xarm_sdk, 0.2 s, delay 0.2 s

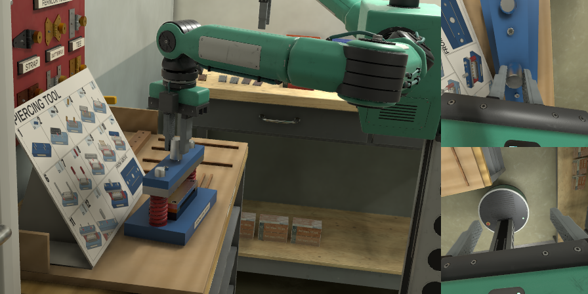R 409 -202 341, 0 1 -100, 0 -100 -1, 110. L 503 487 172, 0 0 -100, -93 36 0, 24. Base. Camera 253 1670 566, 13 -94 -31, -99 -16 6
right.set_servo_cartesian([409.3, -201.5, 341.4, -179.7, -0.2, 0.0])
right.set_gripper_position(850)
left.set_servo_cartesian([502.5, 487.0, 172.4, 179.9, -0.3, -111.2])
left.set_gripper_position(187)
base.move(0.0, 0.0, 0.0)

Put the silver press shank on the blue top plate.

right.set_servo_cartesian([409.4, -201.6, 341.1, -179.6, -0.1, 0.0])
left.set_servo_cartesian([502.8, 487.2, 173.0, 180.5, -0.4, -159.3])
left.set_gripper_position(163)
